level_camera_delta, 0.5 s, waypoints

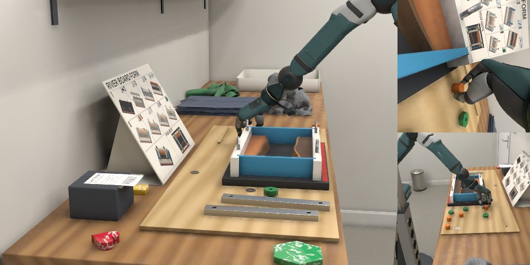R 152 427 1782, -6 89 45, -99 0 -13, 12, tips 15 27 125, 15 65 126, 6 44 74. Base. Camera 462, 0 23 97, 100 1 0

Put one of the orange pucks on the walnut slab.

R500484499500500500488t501511498i501488497m500500495 B500500500
